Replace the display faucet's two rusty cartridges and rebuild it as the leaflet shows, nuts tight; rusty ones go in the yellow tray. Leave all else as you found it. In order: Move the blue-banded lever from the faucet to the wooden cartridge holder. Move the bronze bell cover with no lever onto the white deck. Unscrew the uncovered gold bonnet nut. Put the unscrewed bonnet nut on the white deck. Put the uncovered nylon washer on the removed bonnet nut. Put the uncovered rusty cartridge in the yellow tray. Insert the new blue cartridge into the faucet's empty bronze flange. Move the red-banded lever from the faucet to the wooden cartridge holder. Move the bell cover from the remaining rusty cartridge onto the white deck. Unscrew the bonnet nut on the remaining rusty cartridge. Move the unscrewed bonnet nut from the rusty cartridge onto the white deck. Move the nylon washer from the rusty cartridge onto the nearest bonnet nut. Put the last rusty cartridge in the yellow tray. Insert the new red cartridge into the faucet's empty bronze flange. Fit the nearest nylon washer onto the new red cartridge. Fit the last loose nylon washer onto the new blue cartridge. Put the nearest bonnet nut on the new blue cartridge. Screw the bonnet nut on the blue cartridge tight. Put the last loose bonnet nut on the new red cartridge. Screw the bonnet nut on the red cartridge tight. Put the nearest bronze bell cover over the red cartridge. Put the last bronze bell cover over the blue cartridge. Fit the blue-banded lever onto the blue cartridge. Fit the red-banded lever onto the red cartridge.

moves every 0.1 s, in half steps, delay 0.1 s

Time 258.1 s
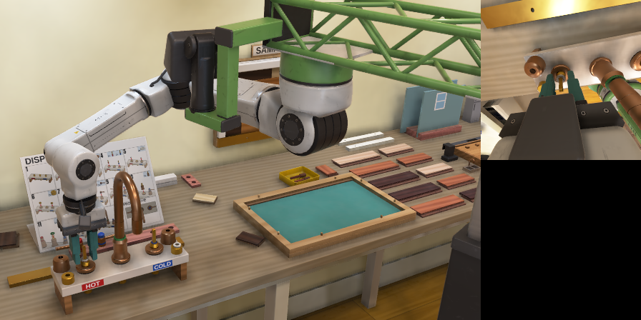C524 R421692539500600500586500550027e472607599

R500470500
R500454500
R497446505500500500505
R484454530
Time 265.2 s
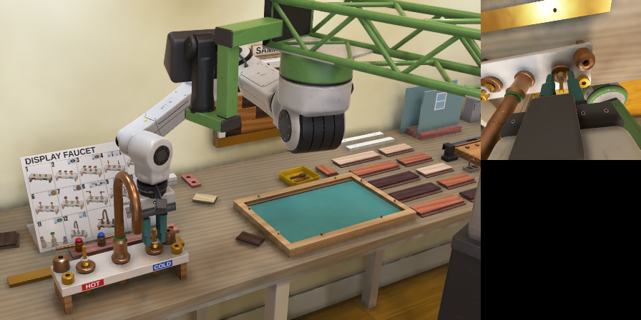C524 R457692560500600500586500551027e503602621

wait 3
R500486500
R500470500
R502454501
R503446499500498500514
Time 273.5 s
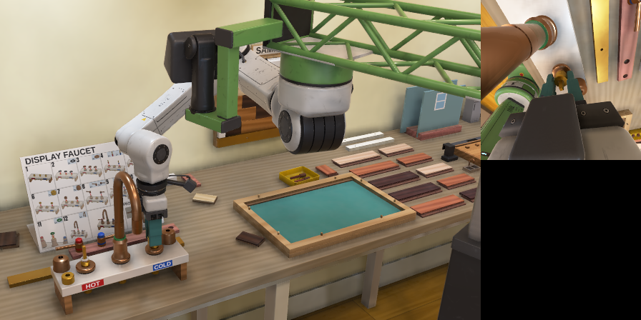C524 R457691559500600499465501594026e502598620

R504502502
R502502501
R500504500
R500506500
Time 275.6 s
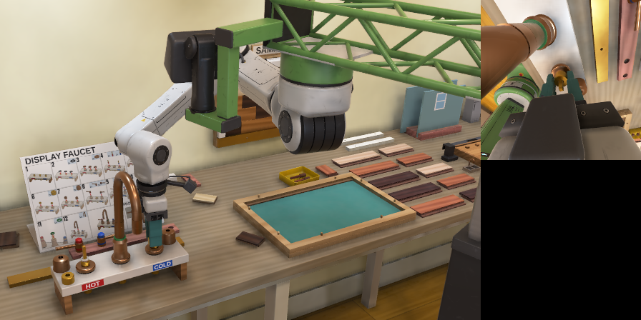C524 R457691560501600500466500594026e501598620

R496498505
R498498504
R500498504
R501498503
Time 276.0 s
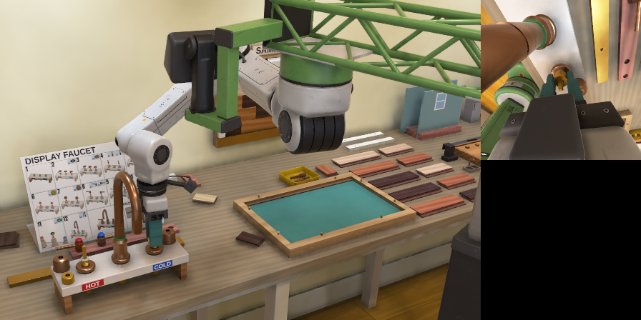C524 R457692560500600500466500594026e502598620

R502498501
R503498499
R500498500
R498500499
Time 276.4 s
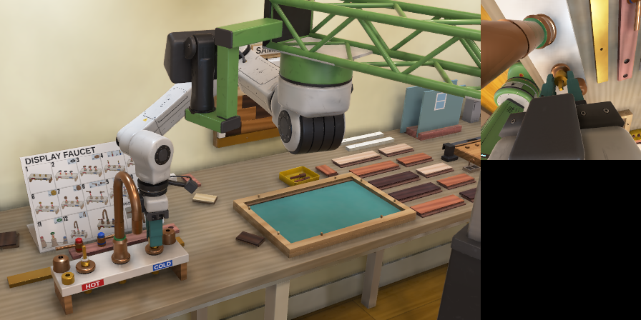C524 R458691560500600500466500594026e502598620

R498504499
R498506499
hold
hold
R498504499500540500500
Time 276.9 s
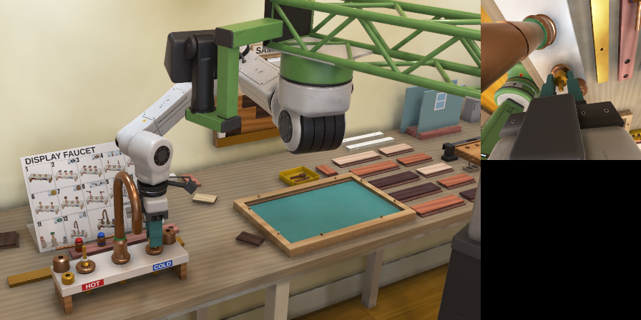C524 R457692560500600500466500594026e502599620

R498504499500582500500
R498504499500600500500
R498504499500600500500
R498504499500600500500e506526505
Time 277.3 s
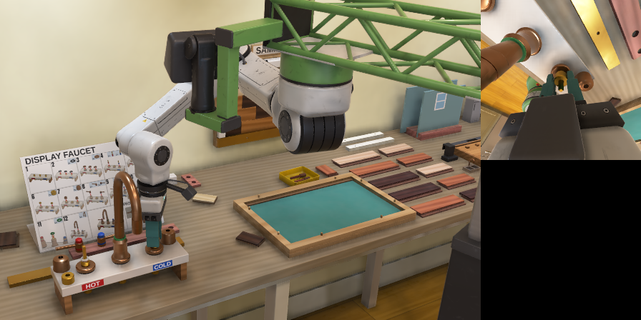C524 R457692559500600500511500599026e502600620

R498504499500602500500
R498504499500602500500
R498504499500600500500
R498504499500600500500
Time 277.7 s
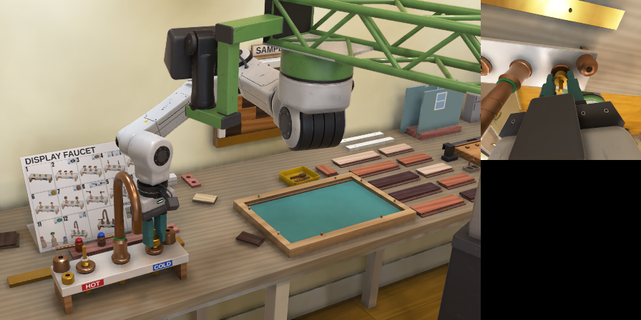C524 R457692559500600500574500567026e504604621

R500504500500600500500
R499504502500600500500
R500504500500594500510
R500504500500564500500
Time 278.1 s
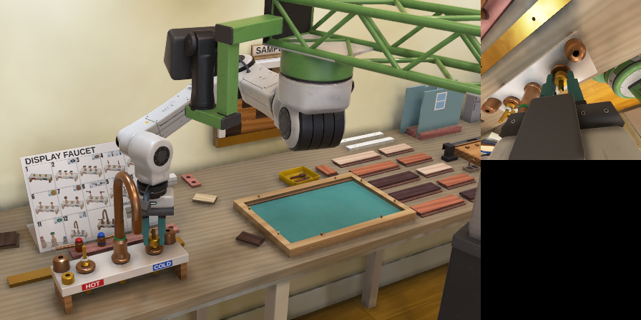C524 R457692559500600500600500502026e505608622

R500504500500522500500
R500502500500466500500
R498498499500420500500
R498498499500398500500
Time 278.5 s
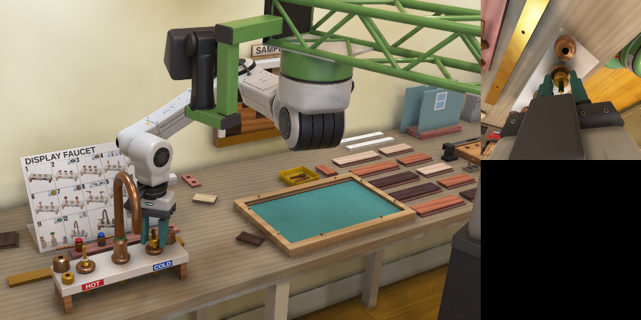C524 R457693560500600500599500484036e505609622

R500498500500392500500e494480499
R502500501500392500500
R500498500500394500500
R501498498500394500500
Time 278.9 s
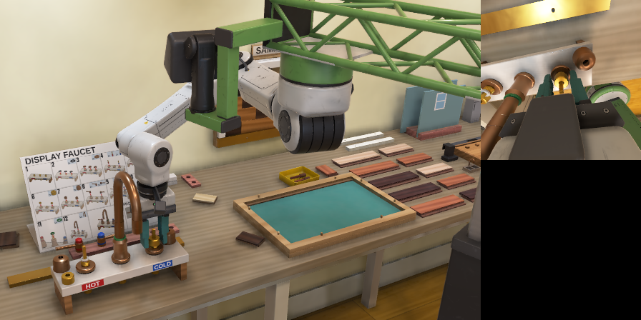C524 R457693560500600500582500557036e504605621

R500500500500394500500
R500500500500392500500
R500498500500392500500
R501500498500394500500
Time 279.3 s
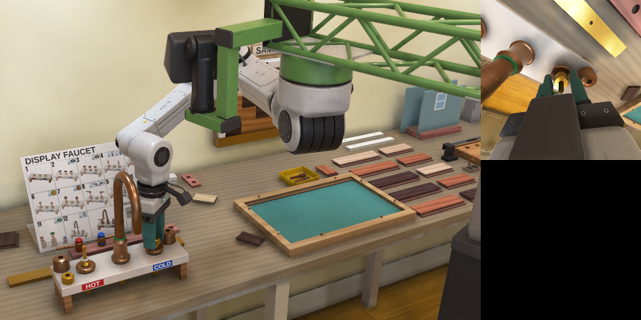C524 R457692560500600500519500598036e502601620

R500500500500400500464
R500500500500434500500
R500498500500480500500
R500500500500536500500e502512501
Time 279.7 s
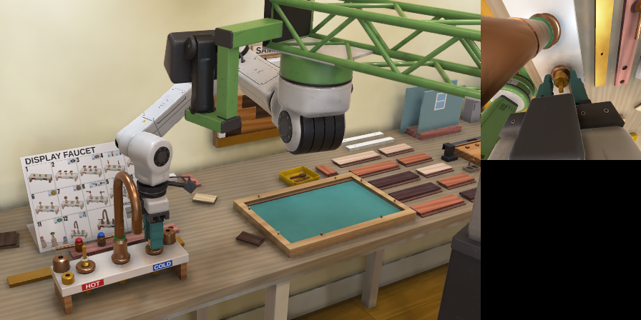C524 R457692559500600500455500589036e501598620

R500500500500580500500
R500500500500602500500
R500500500500608500500
R500500500500608500500
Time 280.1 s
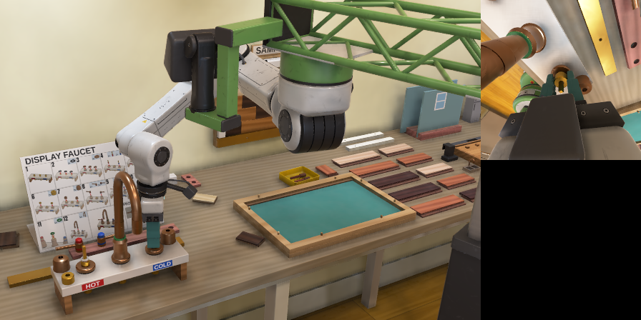C524 R457692559500600500499500600026e502600620

R500500500500606500500
R501500498500606500500
R501500498500606500500
R501500498498608499500e511524505
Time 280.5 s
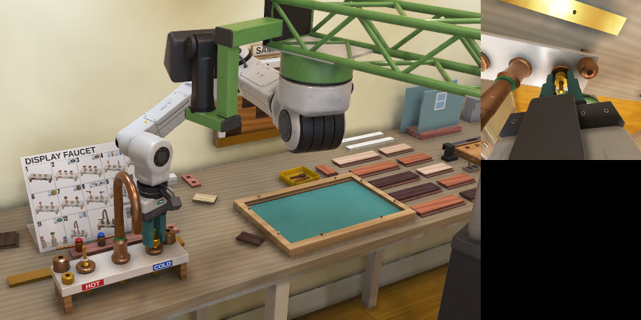C524 R457692560500600500569500572026e503603621

R501500498498608499500
R501500498500606500500
R499500497500600500510
R499500497498566499509
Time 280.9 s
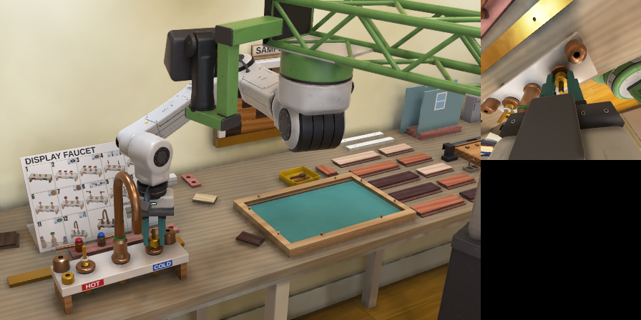C524 R457692560500600501600500503026e505607622

R499500497498522499500
R500500500500464500500
R500498500500418500500e497488501
R500498500500396500500
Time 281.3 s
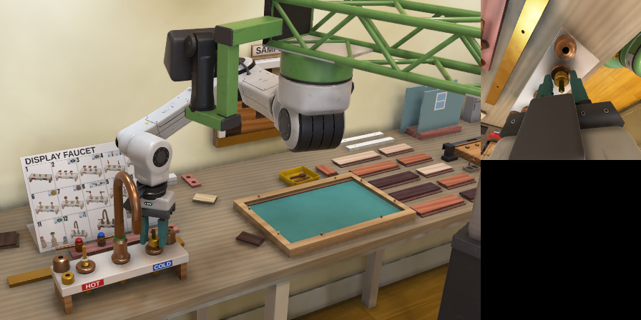C524 R457693559500600500599500484036e505609622

R500500500500394500500
R500500500500394500500
R502500501500394500500
R500498500500394500500
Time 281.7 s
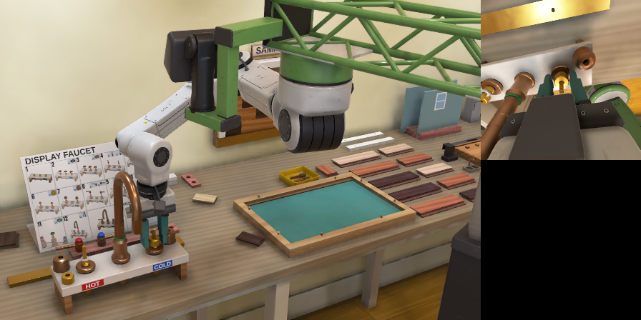C524 R457692559500600500588500548035e504605621

R500498500500392500500
R500500500500392500500
R501500498500394500500
R501498498500394500500
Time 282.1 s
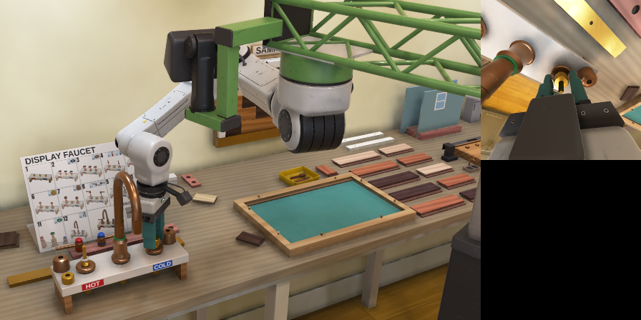C524 R457692560500600500528500596035e502601620

R500500500500400500465
R500500500500434500500e500500500
R500498500500478500500
R500498500500536500500
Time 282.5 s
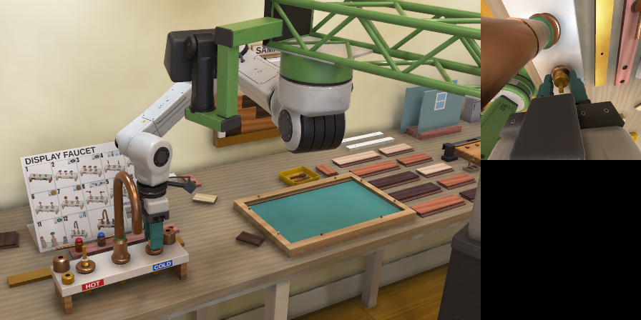C524 R457693559500600500458500591035e501598620

R500500500500582500500
R500500500500604500500
R500500500500606500500
R500500500500606500500
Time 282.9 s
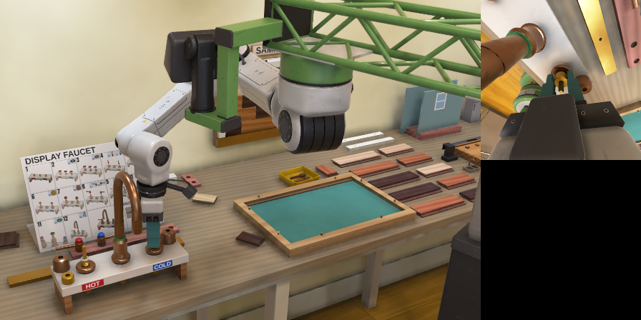C524 R457692560500600500499500600026e502600620

R500500500500606500500
R500500500500608500500
R501500498500608500500
R501500498500606500500e509526504
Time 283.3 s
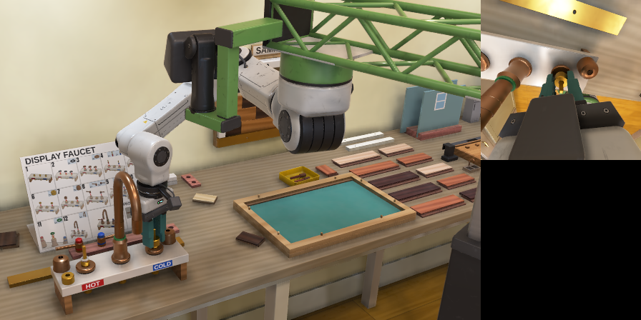C524 R457692560500600500570500572026e503603621

R501500498500606500500
R501500498500606500500
R501500498500600500510
R499500497500566500509
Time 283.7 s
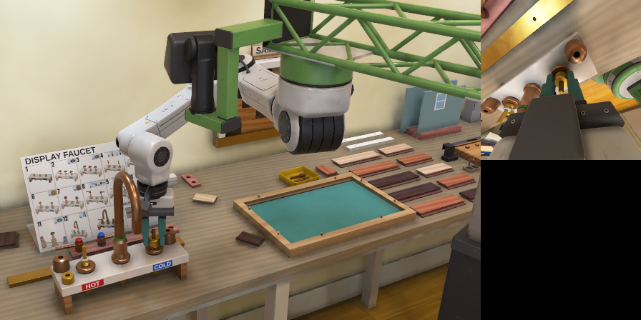C524 R457692560500600500600500503026e505608622

R498500499500528500500
hold
R500500500500502500500
hold
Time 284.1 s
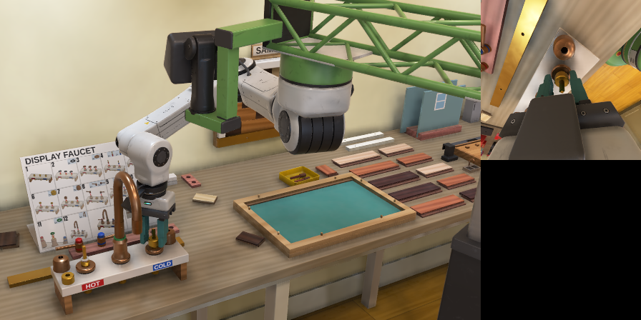C524 R457692560500600500596500473035e505610622

hold
hold
hold
R500498500500456500500
R500498500500412500500
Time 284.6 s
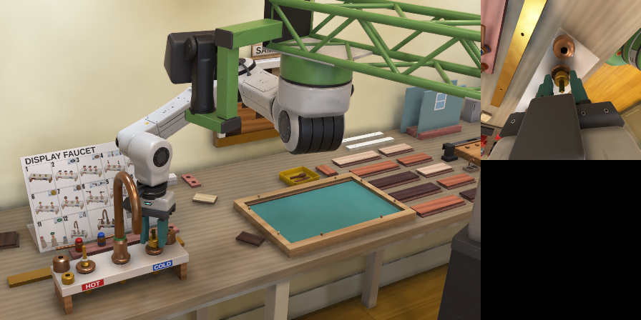C524 R457693560500600500597500475035e506610622

R501500498500394500500
R501500498500394500500
R502500501500394500500
R502498501500394500500
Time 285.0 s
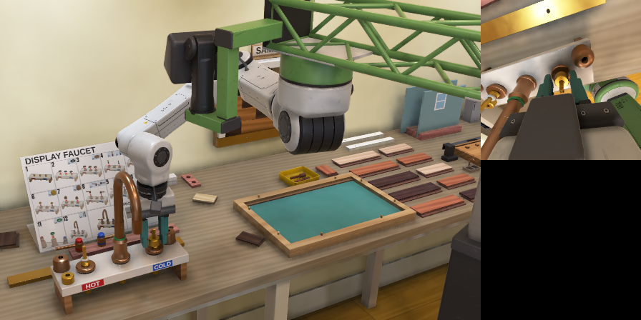C524 R457692559500600500587500549035e504605621

R500498500500394500500
R500500500500394500500
R500500500500392500500
R500498500500392500500e496488498
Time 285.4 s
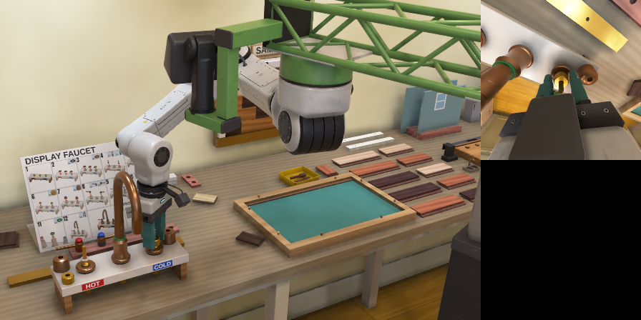C524 R457693560500600500529500596035e503601621

R500500500500394500500
R500500500500400500465
R500500500502434501500
R502498501502480501500
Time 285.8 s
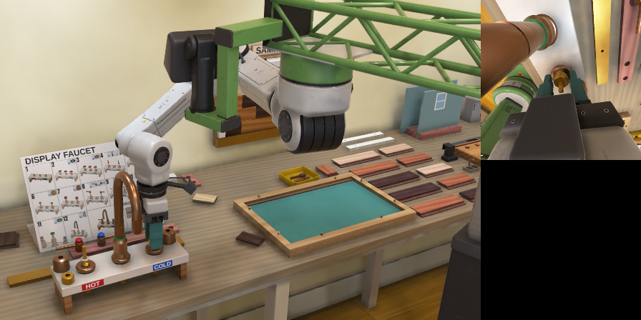C524 R457692559500600500458500591035e501599620

R503498499500536500500
R500498500500580500500
R500500500500602500500
R500500500500606500500
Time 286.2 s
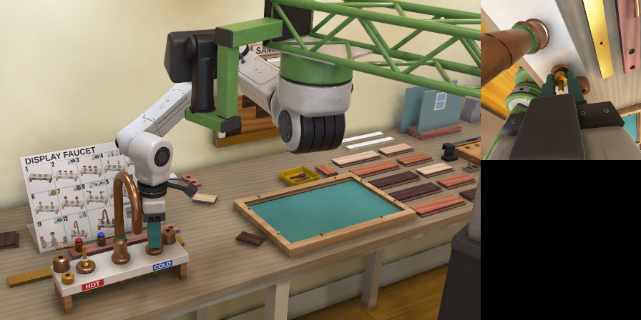C524 R457692560500600500489500599026e501599620

R500500500500608500500e510520507
R500500500500608500500
R500500500500606500500
R500500500499606502500
